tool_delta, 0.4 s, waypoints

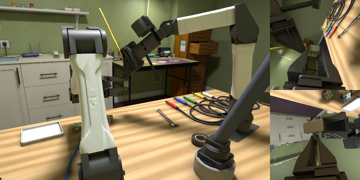R -34 181 745, -73 64 26, -35 -3 -93, 11. L -36 207 710, 85 1 53, 9 98 -15, 27. Camera 363, 1 31 95, 100 -2 0

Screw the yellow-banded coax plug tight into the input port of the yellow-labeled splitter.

R493500508558503532498 L492499495501496500490
